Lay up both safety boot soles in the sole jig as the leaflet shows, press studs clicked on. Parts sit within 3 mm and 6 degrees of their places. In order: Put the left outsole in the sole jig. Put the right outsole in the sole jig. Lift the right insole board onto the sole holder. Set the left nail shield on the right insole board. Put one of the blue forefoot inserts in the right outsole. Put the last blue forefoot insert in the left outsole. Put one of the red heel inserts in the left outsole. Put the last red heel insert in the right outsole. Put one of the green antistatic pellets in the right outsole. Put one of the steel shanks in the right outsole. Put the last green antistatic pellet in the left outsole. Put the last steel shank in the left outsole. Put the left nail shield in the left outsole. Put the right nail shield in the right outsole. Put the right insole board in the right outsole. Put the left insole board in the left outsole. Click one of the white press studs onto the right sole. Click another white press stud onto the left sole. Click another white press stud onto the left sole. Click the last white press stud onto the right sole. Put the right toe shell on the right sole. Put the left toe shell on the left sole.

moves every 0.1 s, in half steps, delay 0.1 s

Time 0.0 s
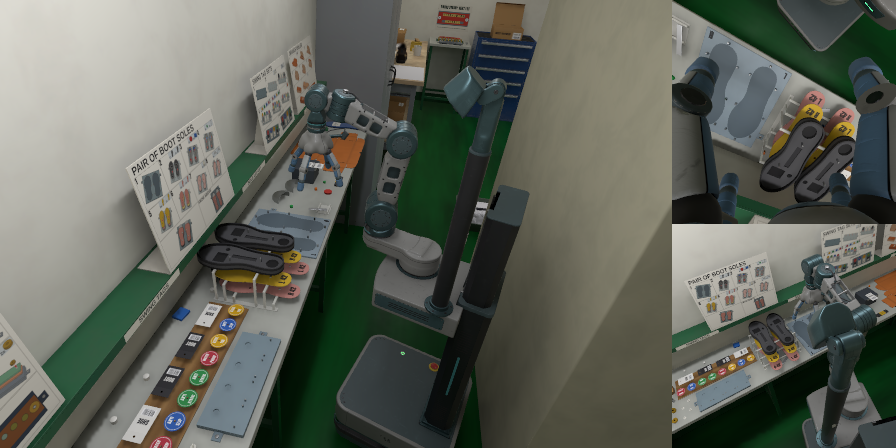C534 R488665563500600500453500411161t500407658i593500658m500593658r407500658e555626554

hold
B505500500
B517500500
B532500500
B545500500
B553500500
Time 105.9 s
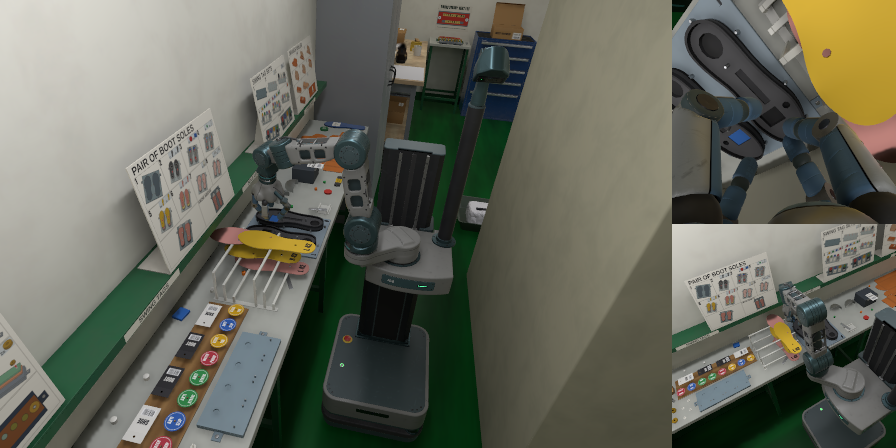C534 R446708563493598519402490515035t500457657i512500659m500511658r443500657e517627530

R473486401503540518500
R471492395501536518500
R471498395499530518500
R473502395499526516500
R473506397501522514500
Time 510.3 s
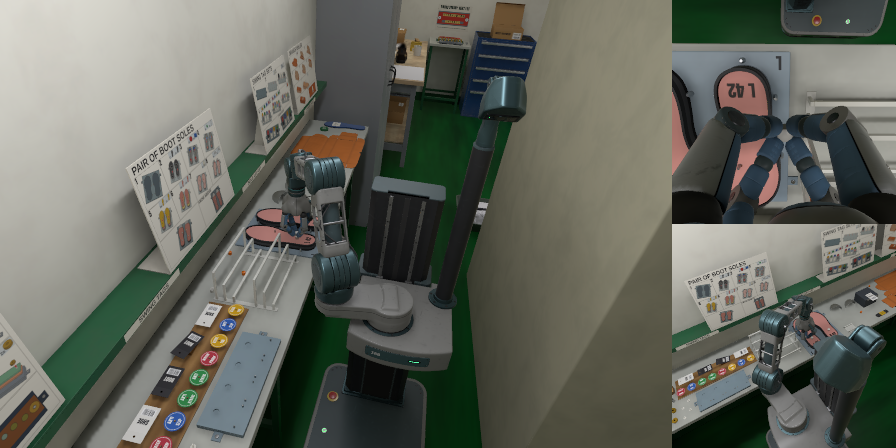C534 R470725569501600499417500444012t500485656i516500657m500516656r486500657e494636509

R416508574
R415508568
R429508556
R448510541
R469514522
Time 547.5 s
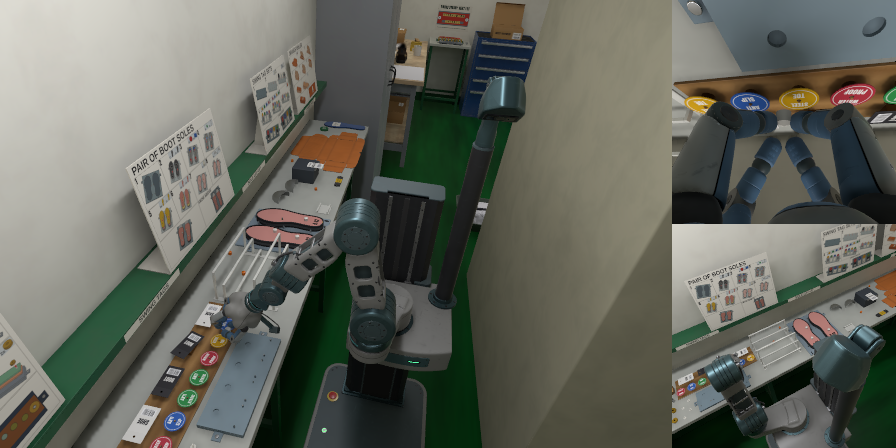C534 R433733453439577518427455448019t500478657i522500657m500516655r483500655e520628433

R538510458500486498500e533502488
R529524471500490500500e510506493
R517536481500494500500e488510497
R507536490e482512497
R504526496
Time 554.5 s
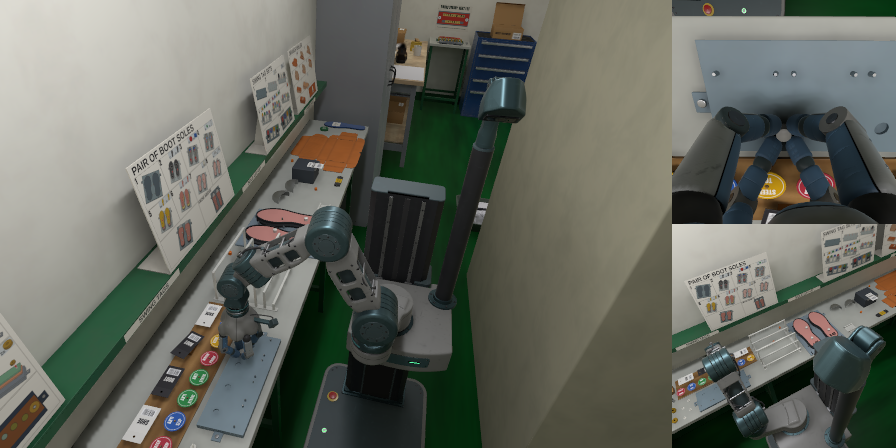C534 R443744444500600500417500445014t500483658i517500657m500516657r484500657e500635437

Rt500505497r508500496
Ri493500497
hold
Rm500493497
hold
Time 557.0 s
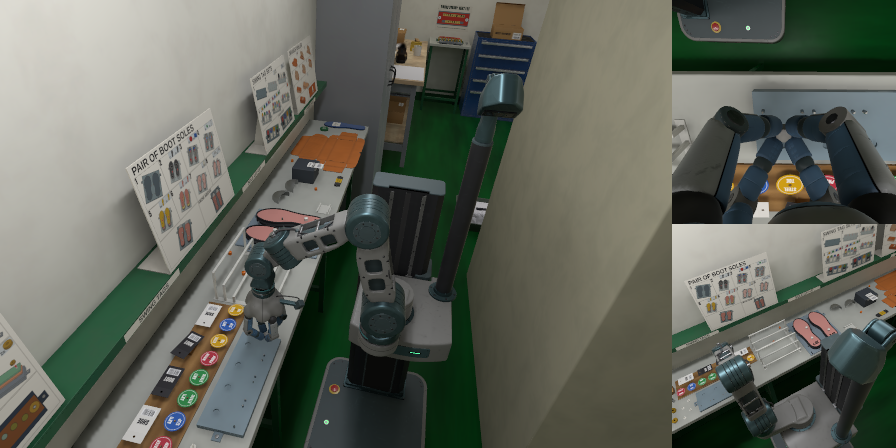C534 R461731453500600500417500444012t500484656i515500657m500515657r485500656e522628446

B448500500
B442500500
B438500500
B434500500
B432500501
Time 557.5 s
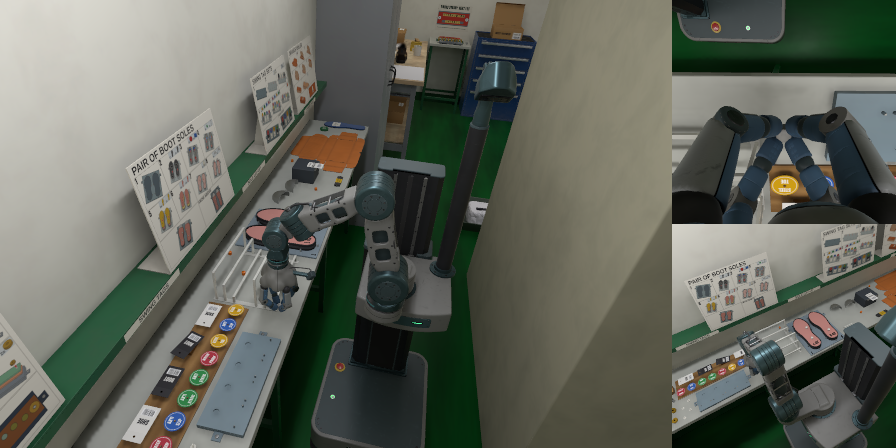C534 R468731485500600500417500444012t500484656i515500657m500515657r485500656e529628477

B430500501
B430500501
B430500501
R500500500 B433500501
B436500500
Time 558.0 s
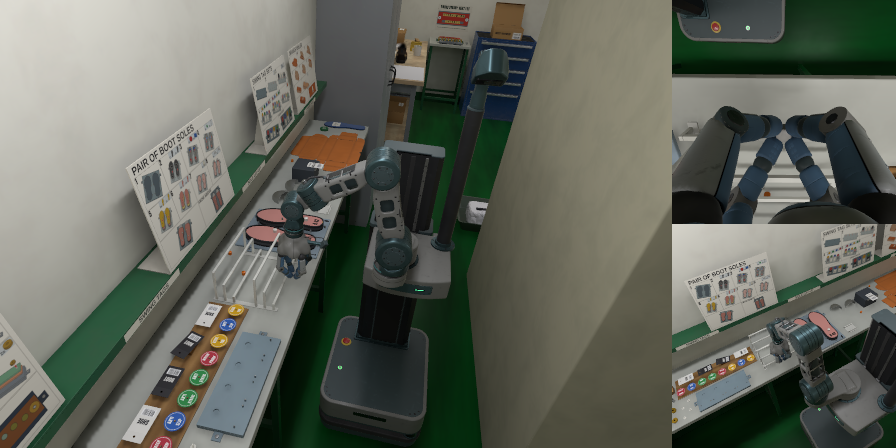C534 R476731522500600500417500444012t500484656i515500657m500515657r485500656e537628514

B440500500
B445500500
B451500501
B458500501
B465500500
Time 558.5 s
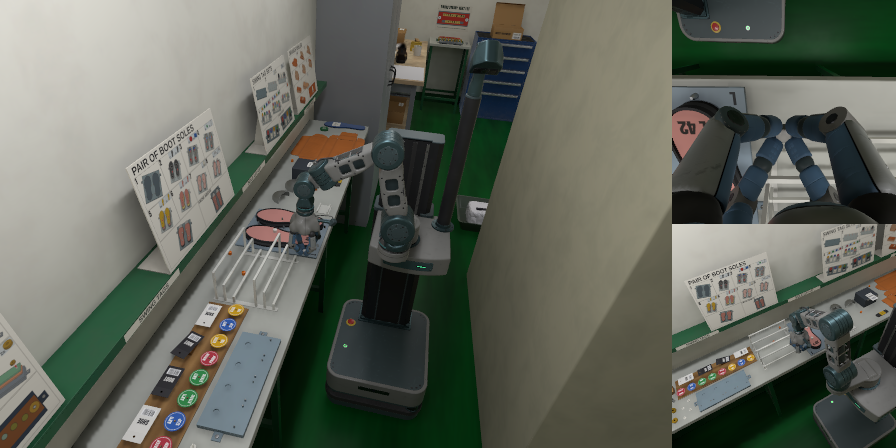C534 R482731549500600500417500444012t500484656i515500657m500515657r485500656e544628542

B474500500
B482500500
B491500500
hold
hold
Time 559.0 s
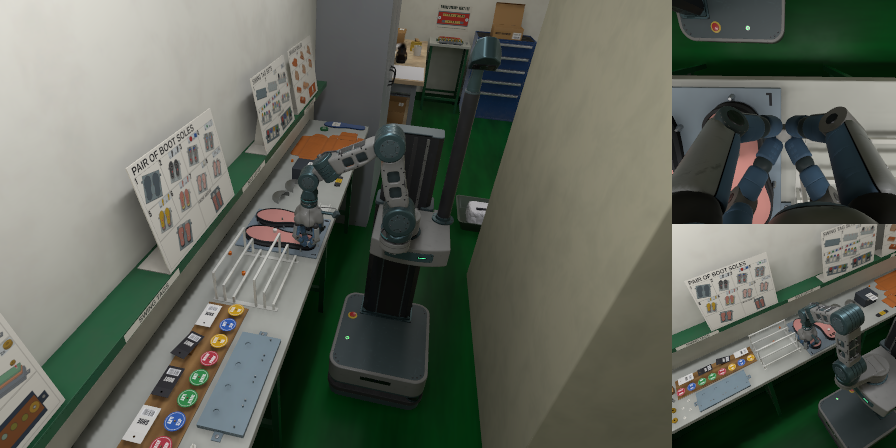C534 R484731558500600500417500444012t500484656i515500657m500515657r485500656e545628550

hold
hold
R489498519
R476496541
R458494572t500503499i492500496m500492496r506500497
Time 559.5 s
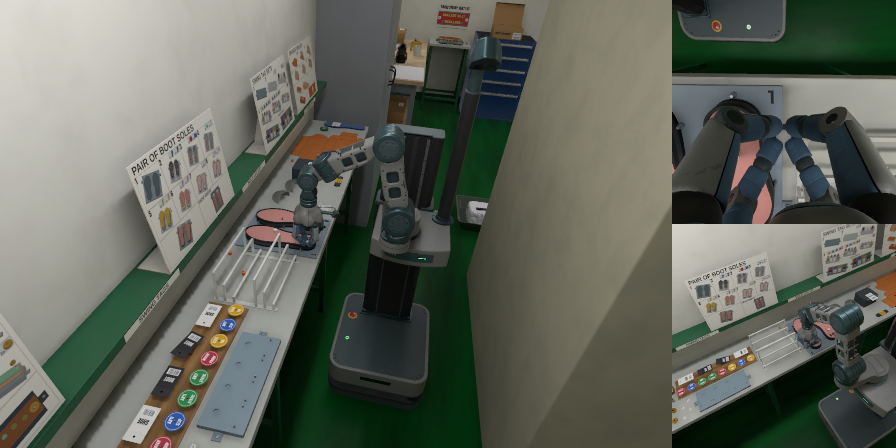C534 R482731561500600500417500444012t500484656i515500657m500515657r485500656e543629552

R447492593
R439490605
R439490607
R439490605500502500500
R439490605
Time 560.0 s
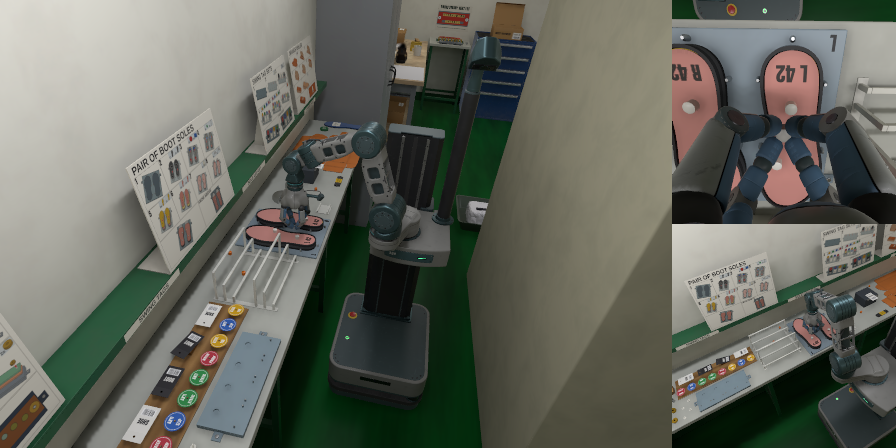C534 R467728587500600500417500444012t500484657i515500656m500515657r485500656e527631563

R439492605
R443492599
R454496580
R469502558
R484512531
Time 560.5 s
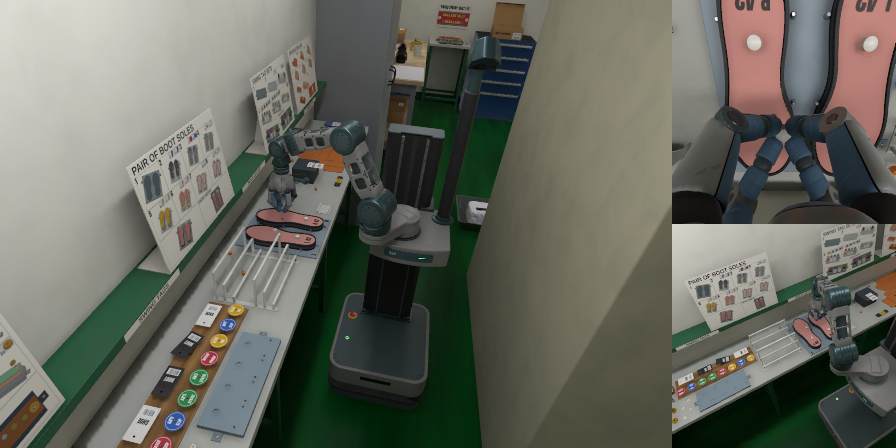C534 R454727610501600500417500445012t500484657i515500656m500515657r485500656e513636577

R493518510
R498514500
hold
R502500500
hold
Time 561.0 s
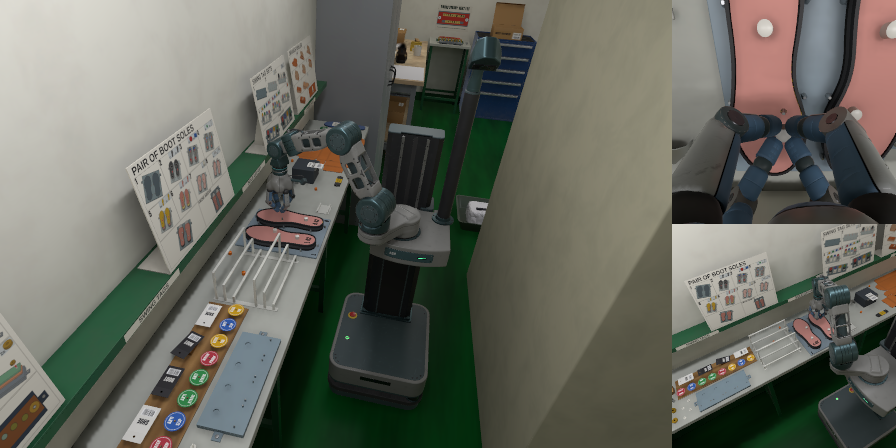C534 R453730611500600500417500445012t500484657i515500656m500515657r485500656e511637578

hold
R504516500
R506530498
R508534498
R506528498
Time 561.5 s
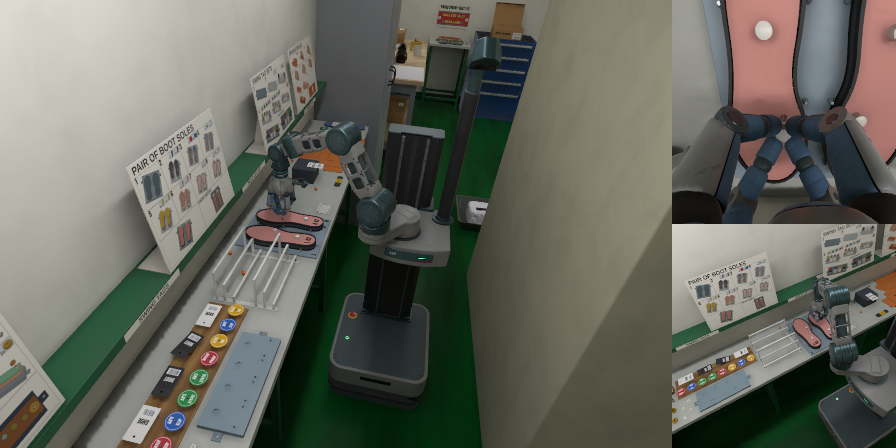C534 R454734611500600500417500445012t500484657i515500656m500515657r485500656e511638579

R504516500
hold
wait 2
R500502500t500509495i486499492m500486492r513499493
R500508500t500515491i477499485m500477485r522499486
R500512500t500517490i474499483m500474483r526499484
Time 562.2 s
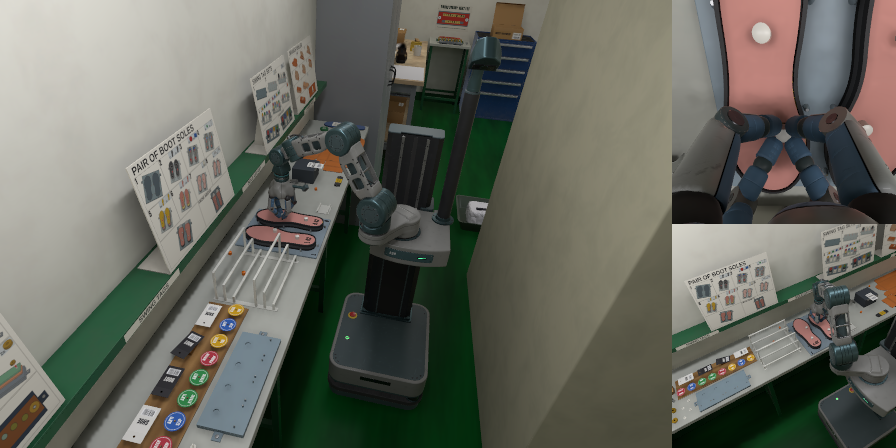C534 R455737611500600500417500445011t500485656i515500656m500514656r485500656e510639579

R502512500i474499483m500474483r525499484
R502512500i474499483r525499484
Ri474499483r525499484
R502506500i475499483r525499484
hold
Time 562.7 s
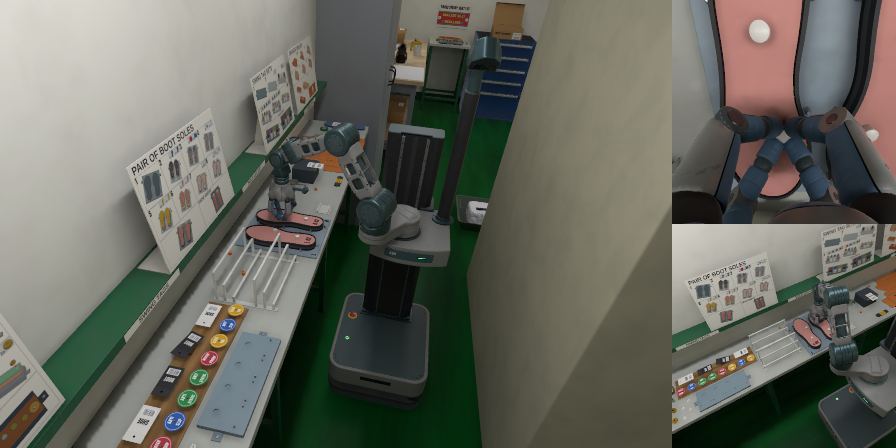C534 R455739611500600500417500445010t500485656i514500656m500514656r486500656e510639579

hold
Rt500515492i476499485m500475484r524499486
Rt500507497i488500494m500487494r512500494
Rt500499500i501500500m500501500r499500500
Rt500498500i502500500m500502500r498500500
Rt500497500i503500500m500503500r497500500
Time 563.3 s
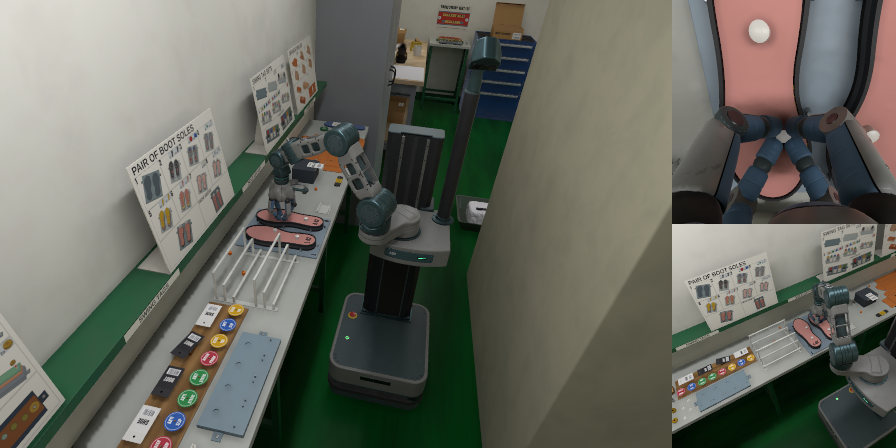C534 R455739611500600500417500445014t500483656i516500656m500516657r483500656e510639579

Rm500502499
hold
hold
hold
R498494500t500499500i502500500m500502501r499500500
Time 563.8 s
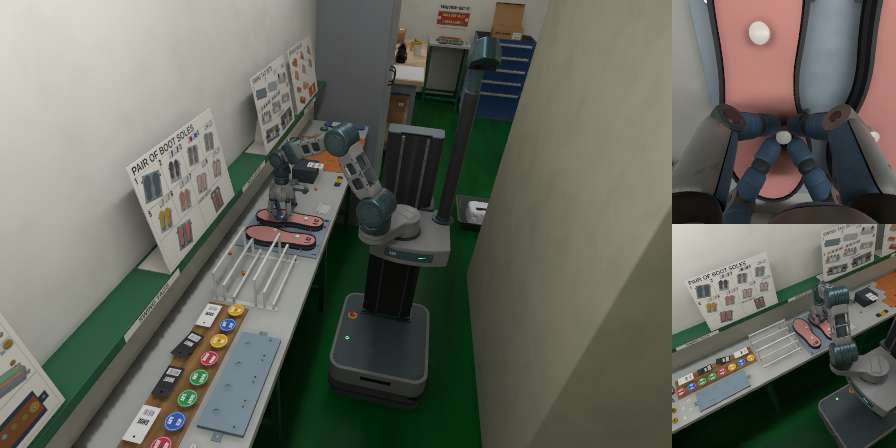C534 R455740611500600500417500445018t500481656i518500656m500518656r482500656e510639580

R500486500502502500500t500498501i503500501m500503501r497500501
R500480500t500497501i503500501m500504501
R500478498i503500501m500503501r497500501
R500484498
R500492500t500499500
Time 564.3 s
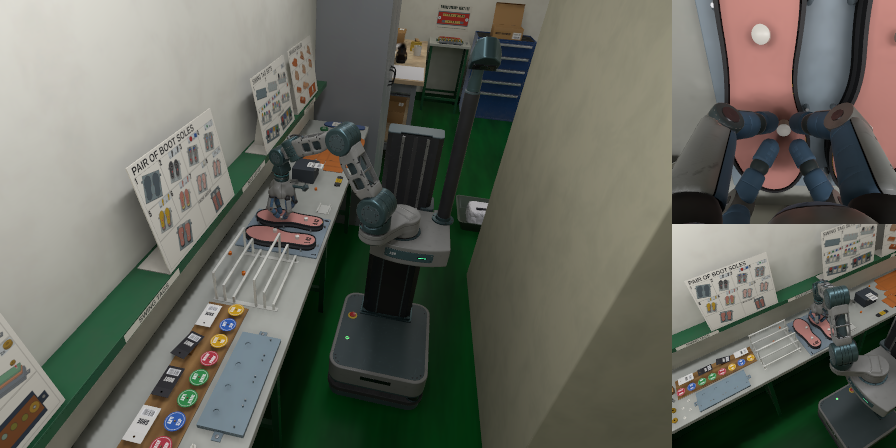C534 R455735611500600501416501445024t500478657i521500657m500522657r479500657e511638578

hold
hold
Rt500501500m500499500r501500500
Rt500504500i496500500m500496500r505500500
hold
Rt500504500i496500500m500495500r505500500
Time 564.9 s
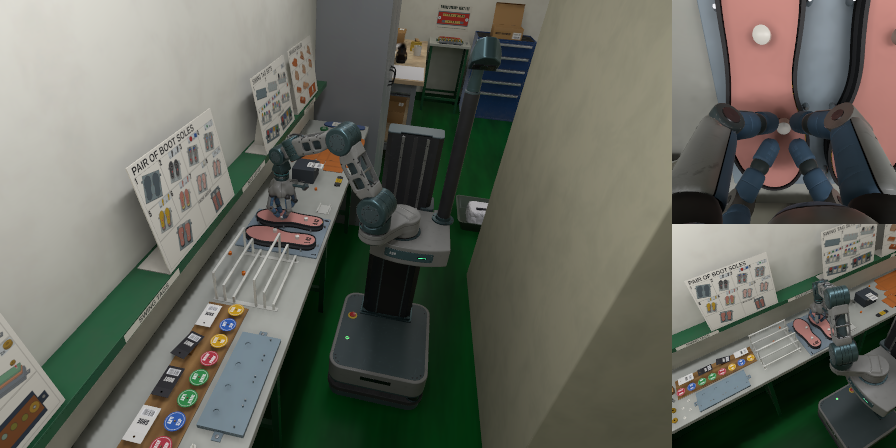C534 R455735611500600501416501445019t500481657i519500657m500519657r481500657e511638578

Rt500504500i496500500m500495500r505500500
Rt500504500i496500500m500495500r505500500
Rt500505500i496500500m500495500r505500500
Rt500505500i496500500m500495500r505500500
Rt500505500i496500500m500495500r505500500
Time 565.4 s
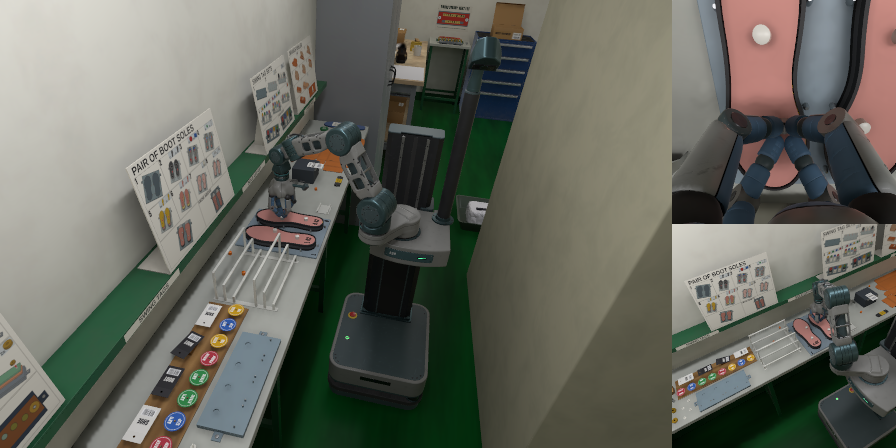C534 R455735611500600501416501445006t500487657i514500657m500513658r488500658e511638578

Rt500505500i496500500m500495500r506500500
Rt500506499i495500500m500494499r506500499
Rt500506499i494500500m500494499
Ri493500499
Rt500506497i494500497m500492496r509500496
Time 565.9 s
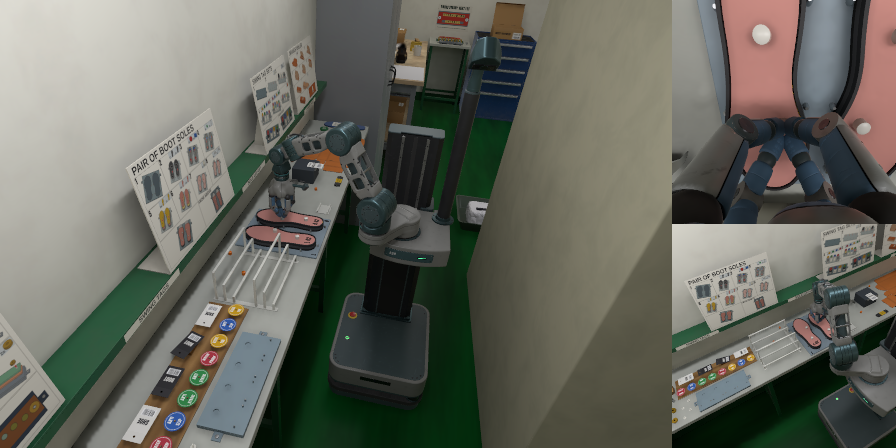C534 R455735611500600501416501445002t500490659i511500659m500510659r489500660e511638578

Rt500507496i492500495m500490495r511500495
hold
Ri492500496r510500495
R500504500
R500510500t500506497r509500495
R500512500m500491495
R500512500i493500496
R502512500m500492496
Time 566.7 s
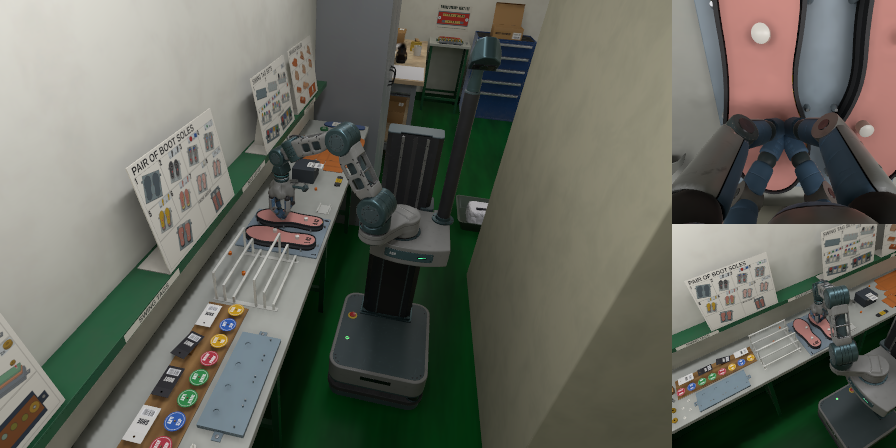C534 R455737611500600501416500445001t500490659i511500659m500510659r489500659e510638579

R502516500t500508496i489500495m500489494r513500494
R502518498
R502522498m500488494
R502522498t500508496
R502518498
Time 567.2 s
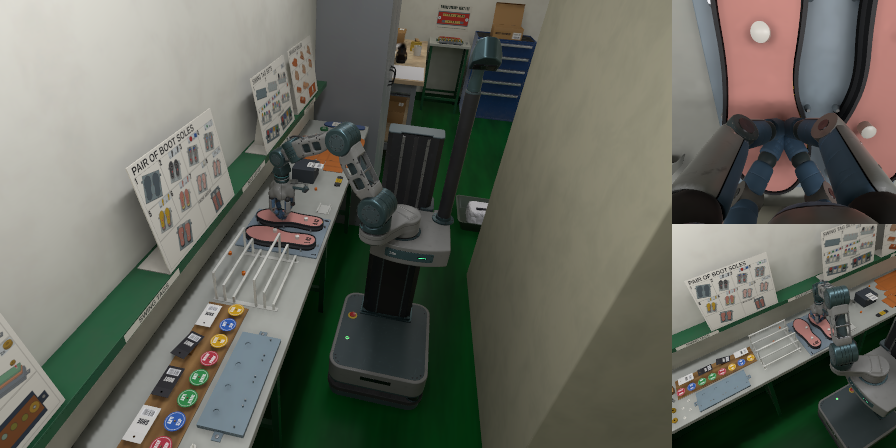C534 R455737611499600501416500445001t500490659i511500659m500510659r490500659e510639579

R502514498t500509496r514500494
R502508498
R502504498
hold
hold
R502490498i488500493m500487493r514500492
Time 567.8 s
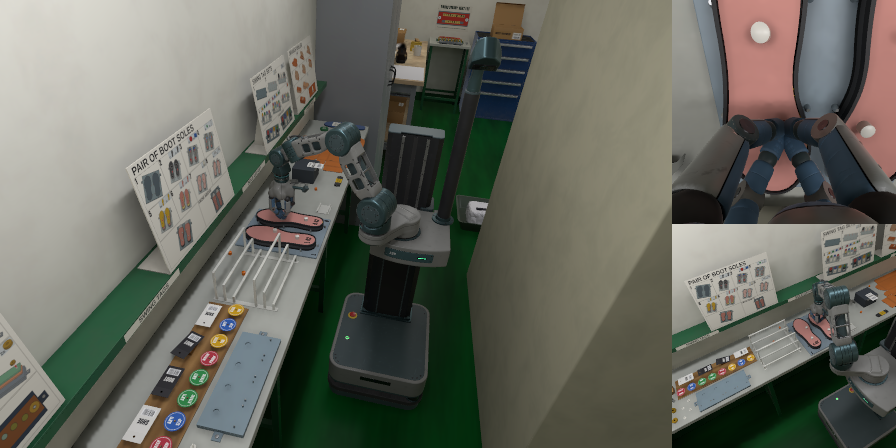C534 R455737611500600501416500445001t500490659i511500659m500510659r490500660e510638579

R502474498t500510495i487500493m500485493r515500492
R500468500t500511494i486500492m500484492r517500491
R500470500t500512494i485500492m500483491r518500490
R500482500t500513493i484500491m500482490r519500489
Ri482500490m500481489r520500488
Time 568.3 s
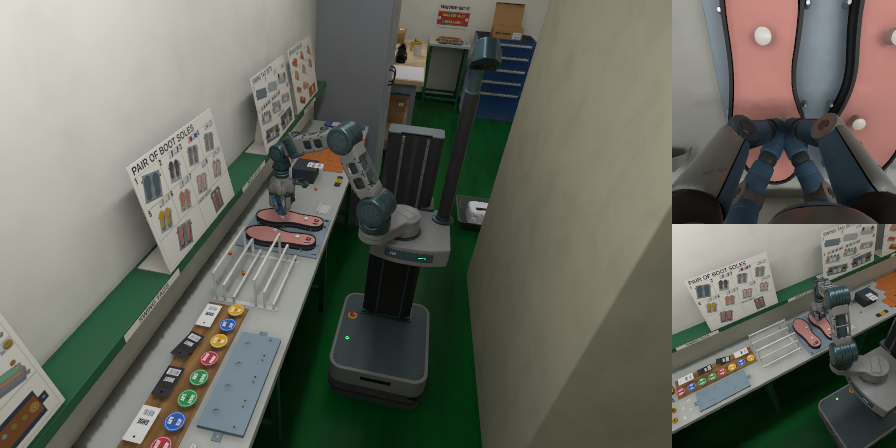C534 R455731611500600501416500445000t500491659i511500659m500510659r490500660e512637578

Rt500514492i481500489m500480488r521500487
Rt500515491i480500488m500479487r522500486
Rt500513493i483500490m500482489r519500489
Rt500493499i490500494m500505500r495500500
Ri489500494
Rt500493499m500505500r495500500
Rt500493499i489500494m500505500r495500500
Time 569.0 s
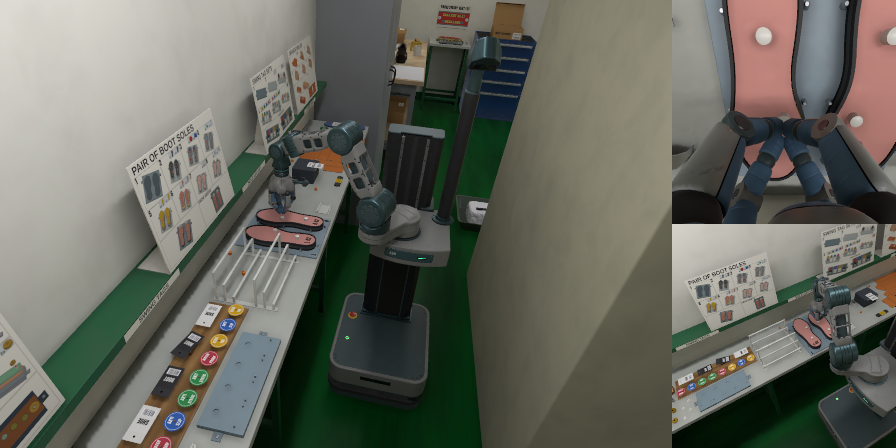C534 R455731611500600501416501445011t500485658i507500656m500515659r486500659e512637578

Rt500493498i489500493m500505500r495500500
Rt500492499i489500493m500505500r495500500
Rt500489501i490500493m500505500r495500500
Rt500487502i490500492m500505500r495500500
Rt500486502i491500493m500505500r495500500
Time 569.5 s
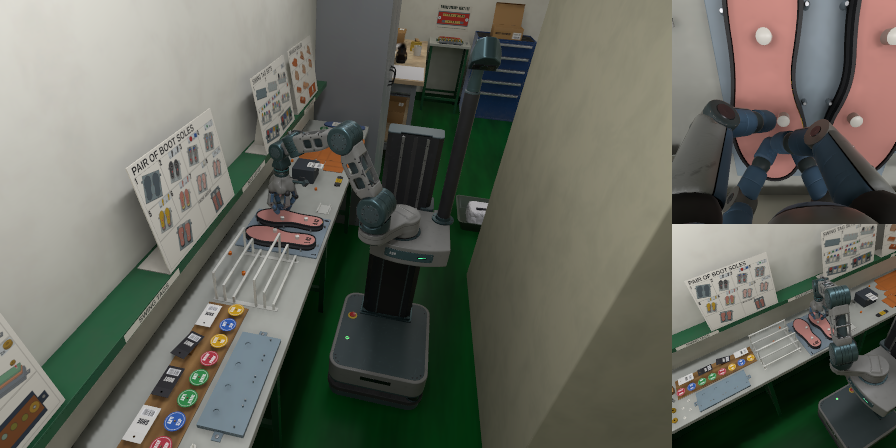C534 R455731611500600501416501445031t500472657i492500647m500522659r479500660e512637578

Rt500486501i493500493m500505499r495500499
Rt500486501m500505500r495500500
Rt500486500i497500496m500505499r495500499
Rt500486499i498500496m500505499r495500499
R500500504t500488499i497500494m500509499r492500498
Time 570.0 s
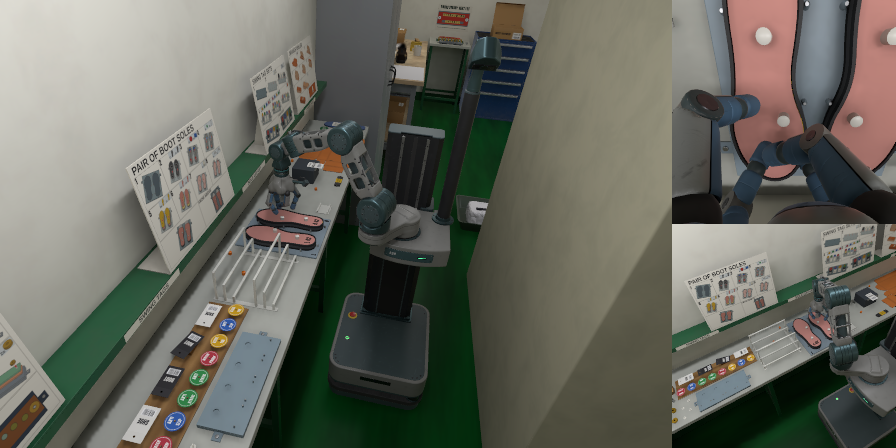C534 R455731611500600501416501445060t500450659i483500639m500529659r471500659e512637578

R497500518502500502500i497500494m500511500r492500499
R496500540504500504500i497500494m500512501r490500500
R492500573506498506500i497500494m500513500r488500500
R489500601510498507500i498500494m500513500r488500500
R488500617512500509500i498500494m500512499r488500499
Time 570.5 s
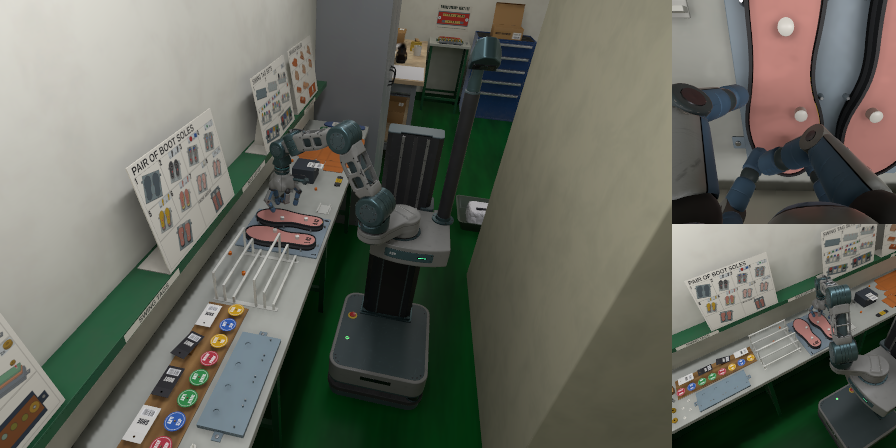C534 R454731622497600504417500445086t500440658i479500630m500545659r458500658e510638584

R488500619514500509500i498500494m500513499r491500500
R488502619514498509500i498500494r494500500
R488508617514498509500i499500494r497500500
R489516607512500507500i499500494
R491522591510500507500i499500494e486528545
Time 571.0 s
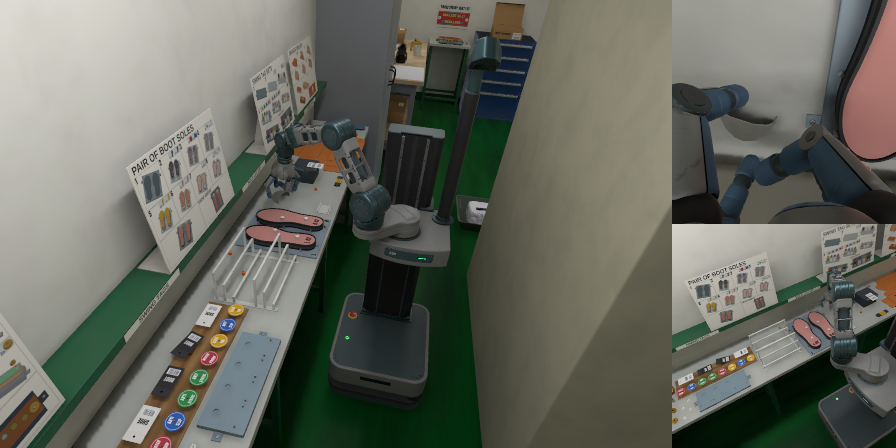C534 R451732653490598515417500444100t500440658i476500621m500559658r447500658e506642598

R493520564508500506500i499500494
R496514538506500504500i499500494
R497506516i500500494
R500504504i500500494
Ri500500494
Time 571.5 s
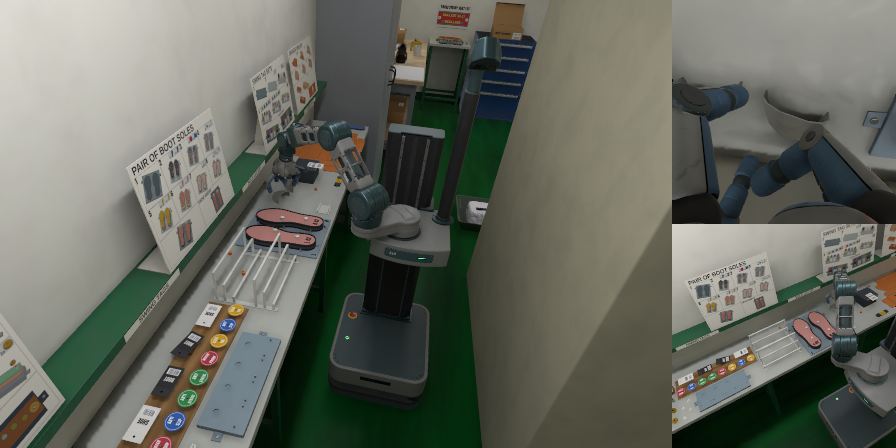C534 R449736665487597520417500444100t500440658i475500612m500559658r446500658e504646603

Ri500500494
Ri500500494
R498506500i501500494
R496518500i501500494
R496530502i501500495
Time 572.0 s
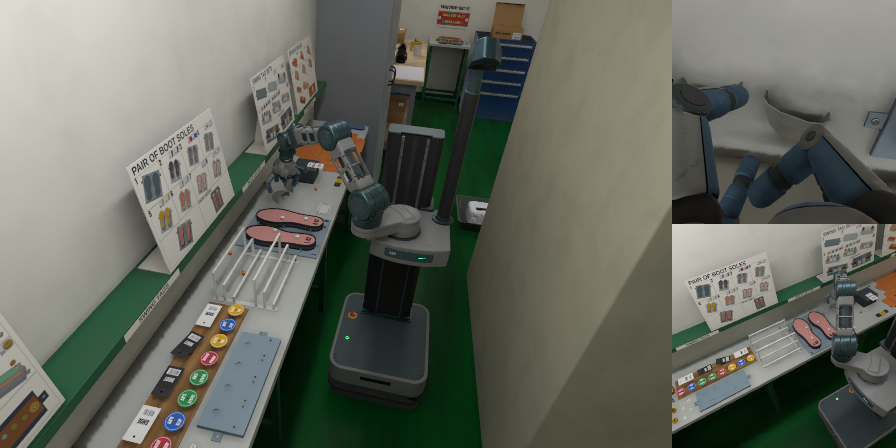C534 R449737665487597520417500444100t500440658i476500603m500559658r446500658e503647603

R496540504
R496540504500498502500i500500498
R496530504
R498518502
hold
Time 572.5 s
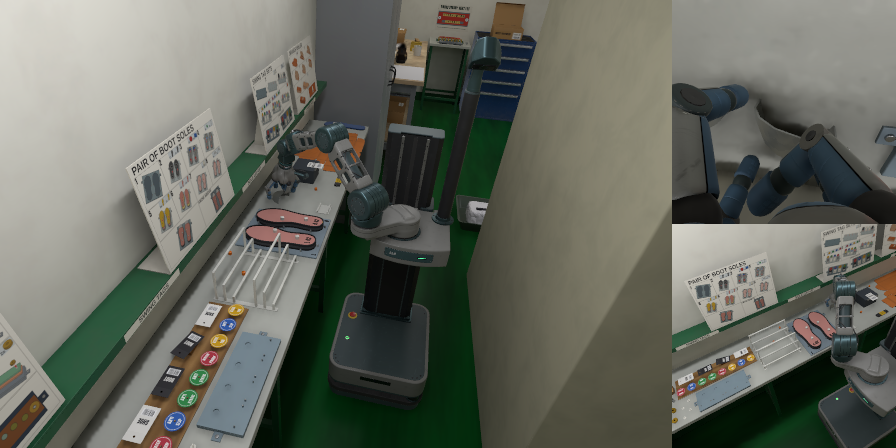C534 R448745666486597520418500443101t500440658i476500599m500559658r446500658e501650606

hold
hold
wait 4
Rt500513500m500488500
hold
hold
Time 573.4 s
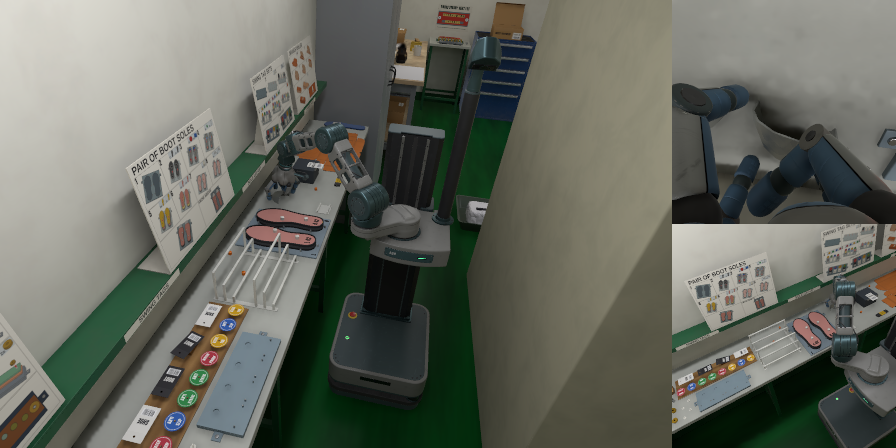C534 R448746666486597520418500443089t500447658i476500599m500554658r446500658e501650606

Rt500505500
Rt500506499m500492499
Rt500508498m500489498
Rt500509498m500485498
Rt500509498m500482497
Rt500510498
Rm500481497
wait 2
R502486496
R504468492
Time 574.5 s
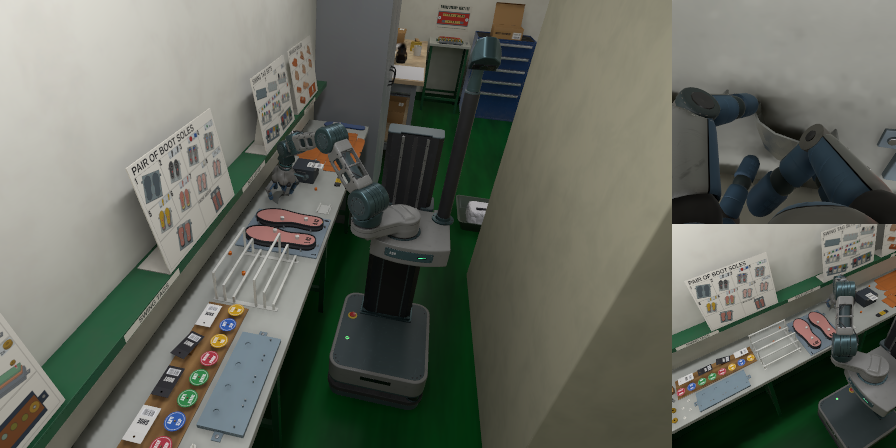C534 R448745666486597520418500443080t500452657i476500599m500550658r446500658e502649606

R501452478500498500500
R498444462500494500500
R493442438500488500500
R490446418500484500500
R485464401500482500500
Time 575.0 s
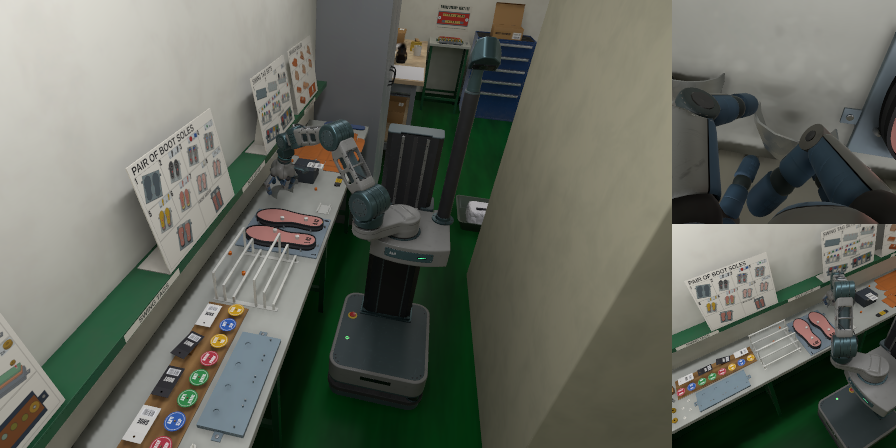C534 R447731654484597519422499437080t500452657i476500598m500550658r446500658e507642595

R482484391500480498500
R482496383500478498500
R482498383500476500500
R485500401498480500500
R486504427498486500500
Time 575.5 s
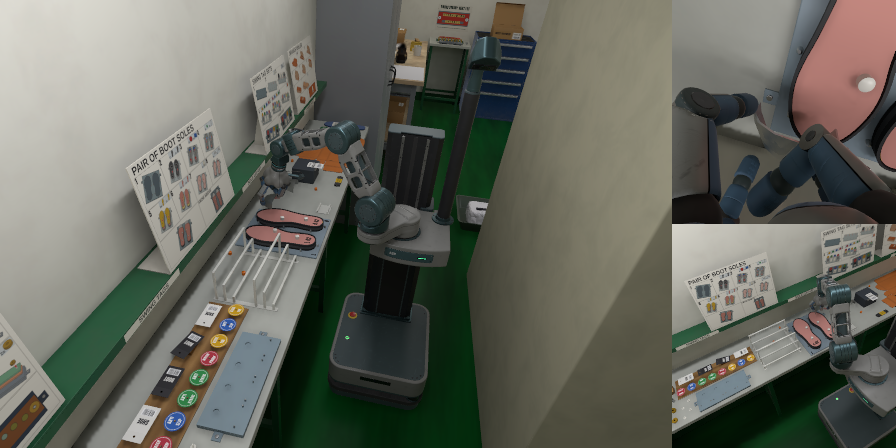C534 R442729625480597516436500424080t500452657i476500598m500550658r446500658e511638580

R486512463500492500500
R485516487500496500500
R490512499
hold
hold
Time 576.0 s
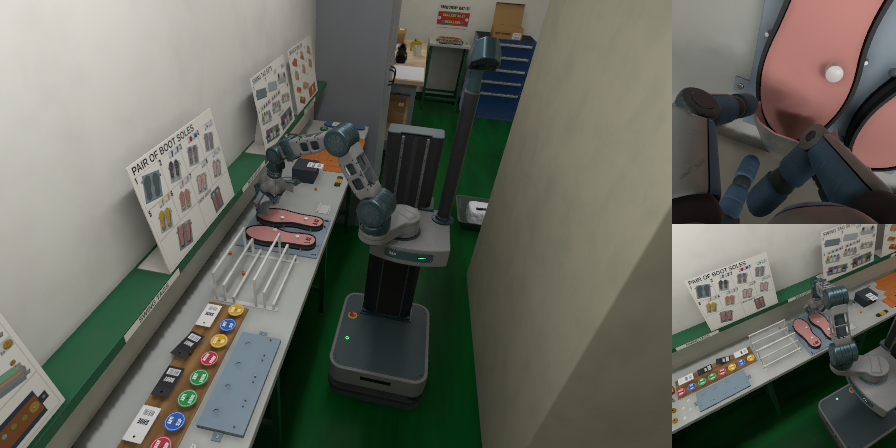C534 R439732620480597515438500421080t500452657i476500598m500550658r446500658e510639578

hold
hold
hold
R500498502
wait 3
R496510502
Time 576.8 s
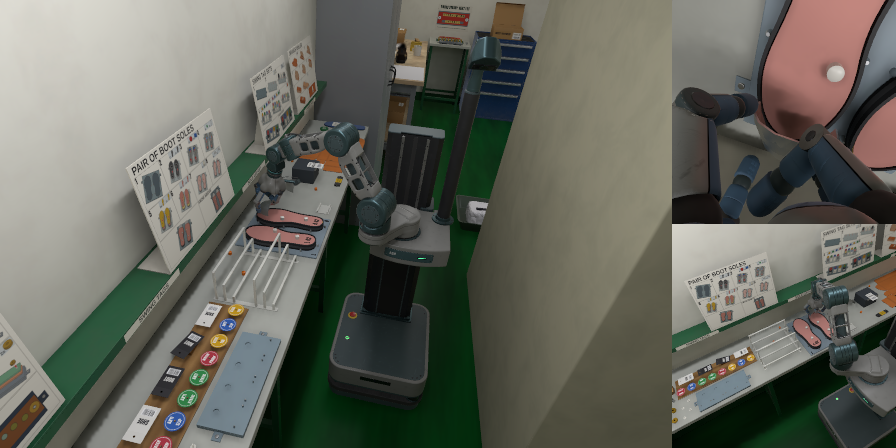C534 R439732620480597515438500421080t500452657i476500598m500550658r446500658e510639578

R492520502498500498500
R490522503
R490518503498500498500
R494510500
hold
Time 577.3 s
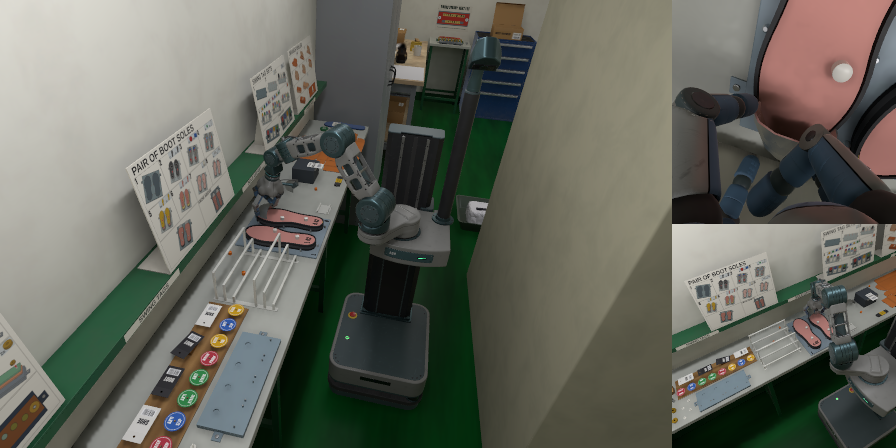C534 R437737621482597514438500421080t500452657i476500598m500550658r446500658e506641581

hold
hold
R502502500
R502504500
R502506500
hold
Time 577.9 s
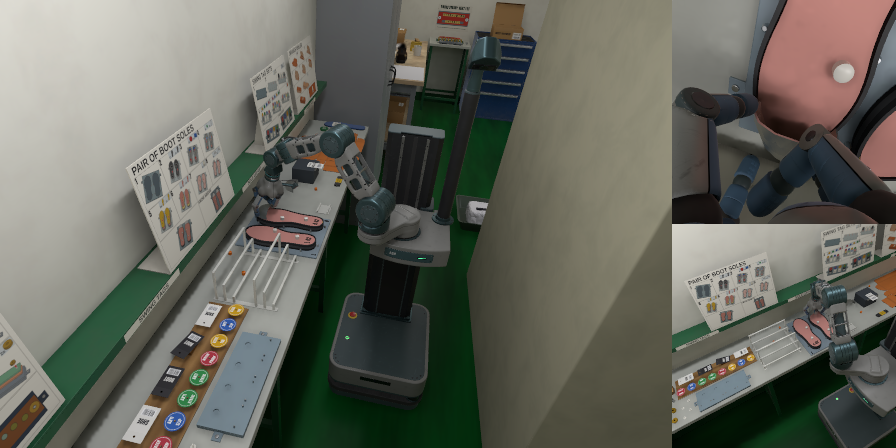C534 R438737621481597514438499421080t500452657i476500598m500550658r446500658e506641581

hold
hold
Rt500481499m500514500
Rt500473498m500518500
Rt500471498m500519500
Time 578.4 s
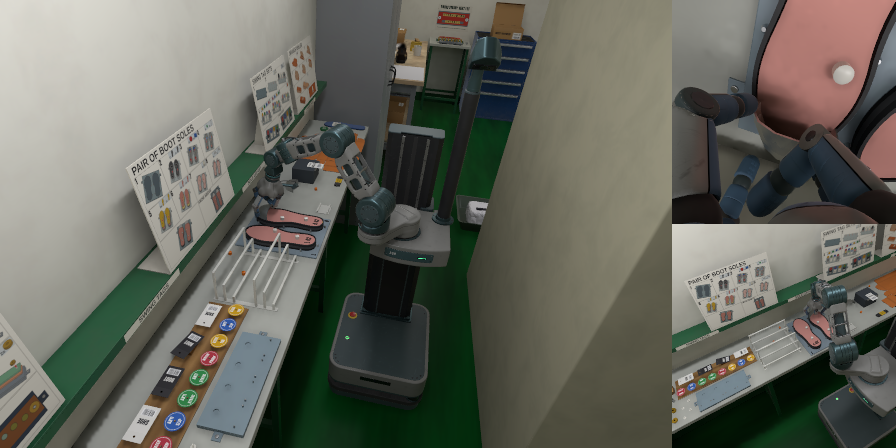C534 R438738621481597514438499421091t500443657i476500598m500554659r446500658e506641581

Rt500494499m500507499
Rt500509501m500497499
Rt500514502m500494500
Rt500510501m500495500
hold
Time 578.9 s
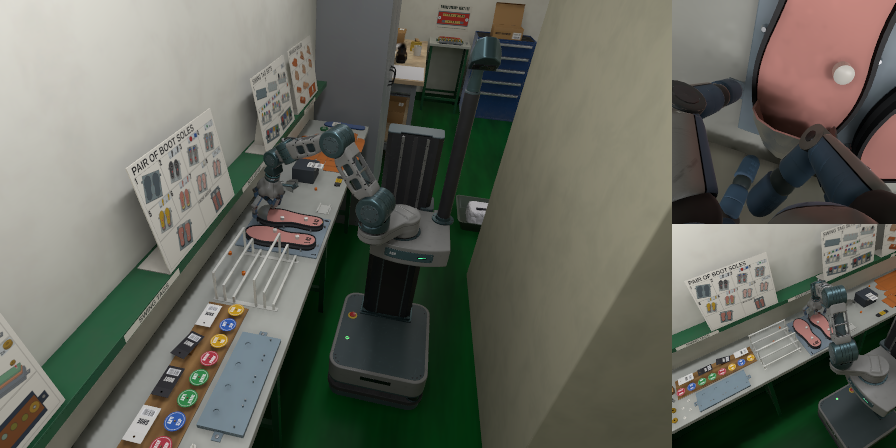C534 R438738621481597514438499421107t500436657i476500598m500562658r446500658e506641581

hold
hold
hold
R502478498
R506458496
R508452496
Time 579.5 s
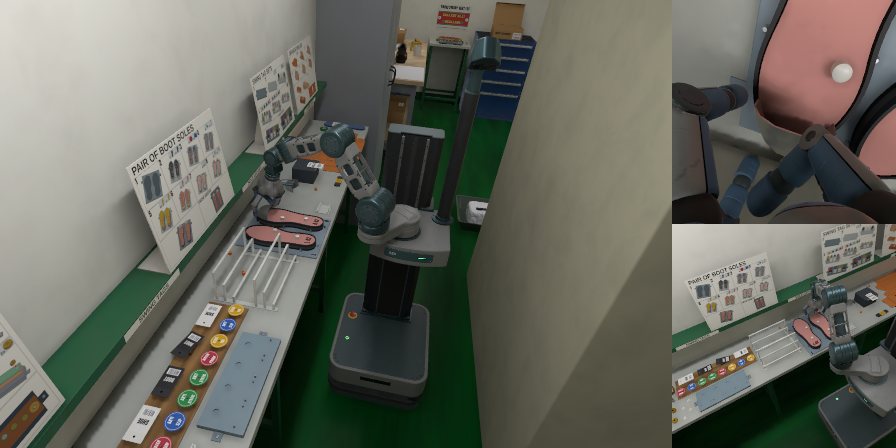C534 R438733621481597514438499421102t500440657i476500598m500561658r446500658e508640580

R506462496
R502478498
hold
hold
hold
Rt500481501m500484500
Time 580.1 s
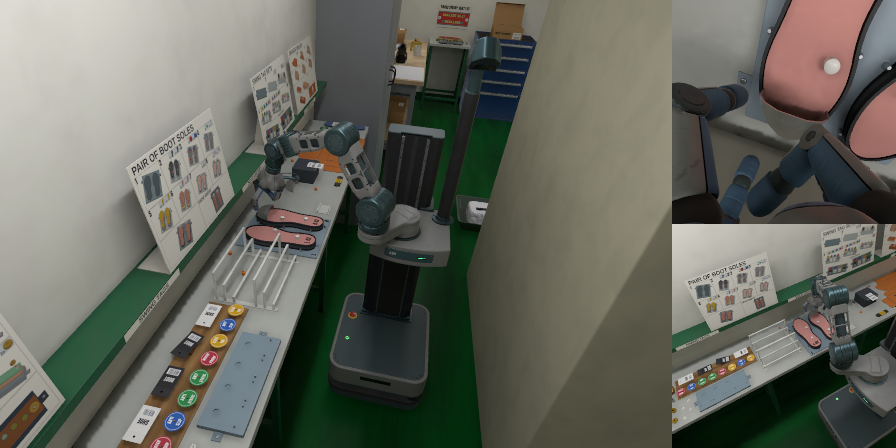C534 R439728620481597514438499421102t500440657i476500598m500561658r446500658e510638578

Rm500485501
Rt500482500m500485500
Rt500490499m500486500
Rm500486499
hold
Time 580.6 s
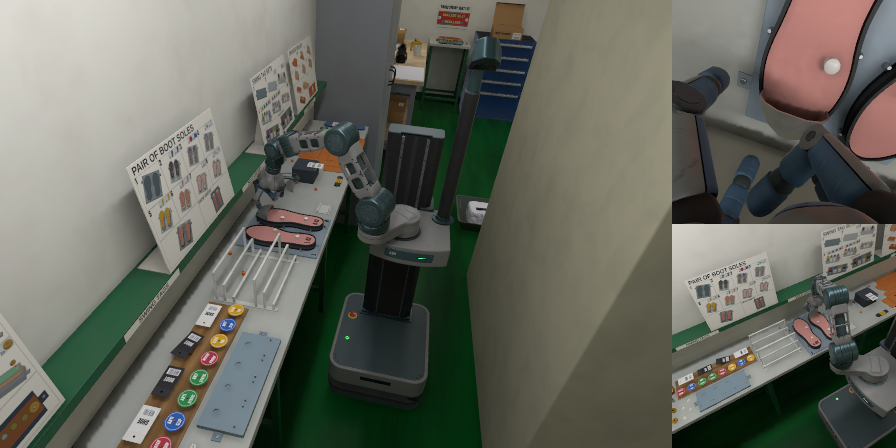C534 R439728620481597514438499421104t500416658i476500598m500539658r446500658e510638578

hold
hold
hold
R517488513500494500500
R536474530500486500500
R559460559500474498500
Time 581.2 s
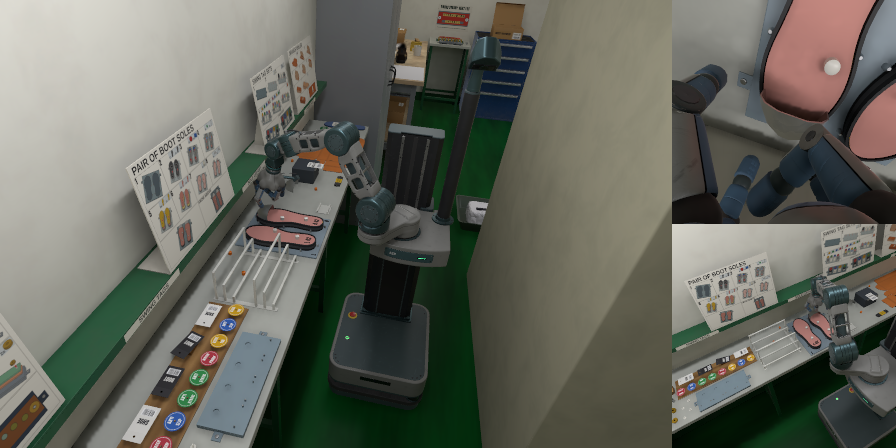C534 R441727622481597514441500419099t500415658i476500598m500533658r446500658e512637579

R572454582500464498500
R566458607500454498500
R554470619500448496500
R535490630498446496500
R523508635498448496500
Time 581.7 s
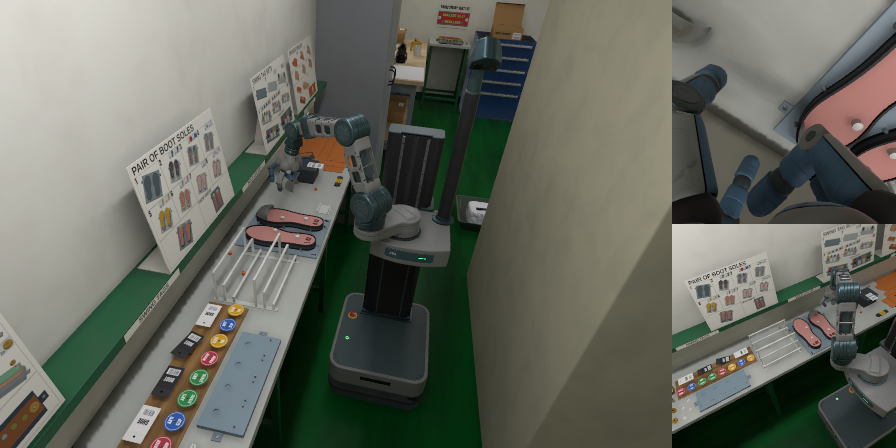C534 R456717646479598506475501403099t500415658i476500598m500533658r446500658e517635595

R517532631500448498500
R514554621500452498500e474554619
R511572602500460500500
R508578584500468500500
R505562558500476500500
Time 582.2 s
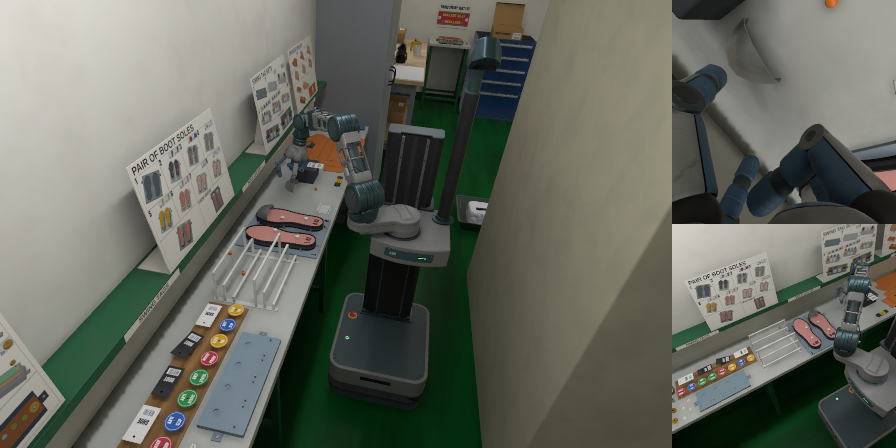C534 R461729676481598496517500401099t500415658i476500598m500533658r446500658e511648624

R502542534502486500500
R499520514502494502500
hold
R500500500
hold
